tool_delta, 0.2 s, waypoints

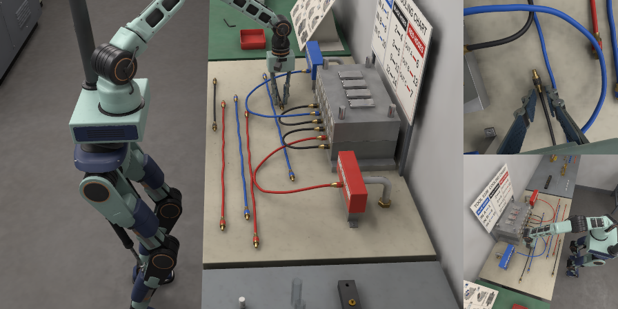R 151 1073 1715, 2 100 -8, -100 1 -8, 24. Base. Camera 1095, -2 61 79, 100 3 0

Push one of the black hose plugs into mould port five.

R500500500500500500476 B500500500
